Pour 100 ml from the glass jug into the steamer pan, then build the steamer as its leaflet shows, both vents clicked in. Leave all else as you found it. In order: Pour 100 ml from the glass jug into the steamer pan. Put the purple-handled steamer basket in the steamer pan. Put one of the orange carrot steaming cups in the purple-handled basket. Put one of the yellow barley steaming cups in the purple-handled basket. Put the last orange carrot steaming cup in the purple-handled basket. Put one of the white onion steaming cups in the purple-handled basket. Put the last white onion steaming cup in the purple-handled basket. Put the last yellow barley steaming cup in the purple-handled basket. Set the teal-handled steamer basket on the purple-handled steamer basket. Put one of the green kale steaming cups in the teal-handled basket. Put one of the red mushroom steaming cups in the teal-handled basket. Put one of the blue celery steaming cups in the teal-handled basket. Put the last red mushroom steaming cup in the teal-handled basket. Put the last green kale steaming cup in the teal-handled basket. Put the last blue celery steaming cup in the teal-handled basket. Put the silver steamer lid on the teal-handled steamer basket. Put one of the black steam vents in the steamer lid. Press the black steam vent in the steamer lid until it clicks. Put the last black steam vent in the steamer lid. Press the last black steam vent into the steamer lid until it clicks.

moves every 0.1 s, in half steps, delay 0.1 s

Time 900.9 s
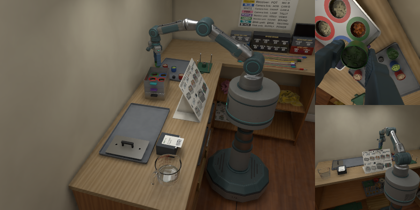C535 R486726724501600500473500596046e572642684

R476496474
R494496490
hold
hold
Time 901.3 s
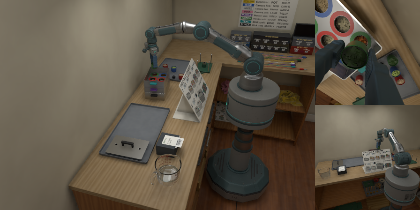C535 R481726720501600500473500596046e567647682

hold
hold
R504498499
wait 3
R501522498
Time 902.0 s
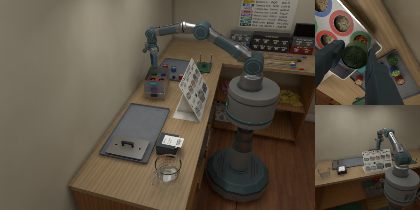C535 R481726720500600500473500596046e567647682

R501548498
R501560498
R501552498499500502500
R503540497
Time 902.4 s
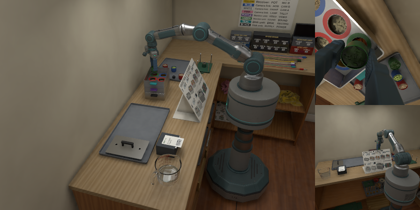C535 R481735720501600500473500596046e566650682

R504526499
R504514499
R502510499
hold
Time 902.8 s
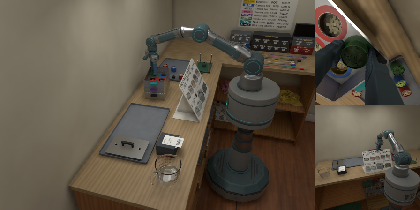C535 R481742720500600500473500596046e565652683

hold
hold
R502498499500500500510
R502498499500500500509
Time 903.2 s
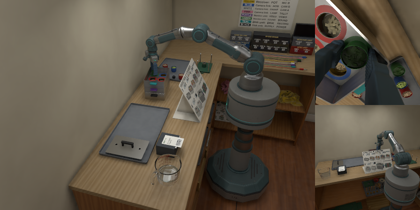C535 R481743720500600500473500596046e565653683

hold
hold
R502494499
R502492499
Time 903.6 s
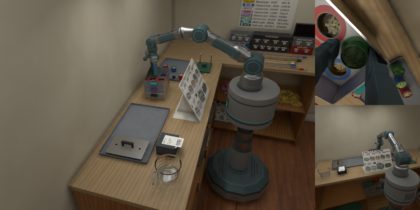C535 R481743720500600500473500596055e565653683

R502470499
R502436499
R515414504500496500500
R535412514500492500500
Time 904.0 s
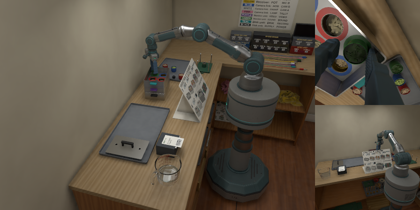C535 R481737720500600500473500596055e566650683

R558428528500486500503
R579452536500482500500
R590478540500480500500
R593498543500480500500
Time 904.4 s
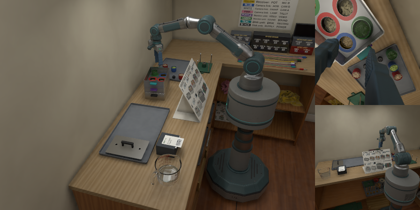C535 R492722726499600500464500593058e575637684

R589520541501480498500
R584540538501480498500
R575556533499480497500
R569566529498480499500
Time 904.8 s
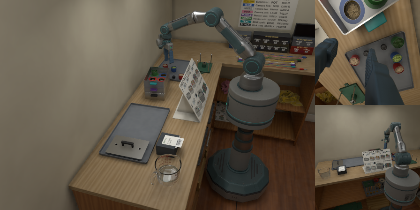C535 R511726735499600500450499587058e586627687

R564574526500482500500
R562576526502482501500
R561576525501480498500
R561576526500480500500
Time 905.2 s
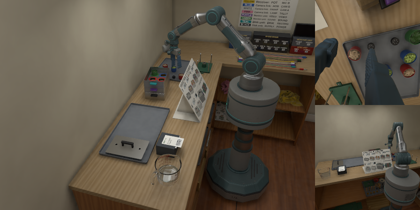C535 R525742741499600500438500579058e589627692

R554570523500484500500
R546556518500488500500
R528534511503492500500
R514514503503496500500
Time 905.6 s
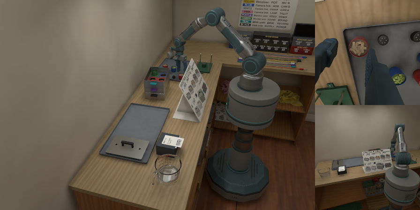C535 R536758747500600499429500570058e590631699

hold
R500496497500500500500
hold
hold
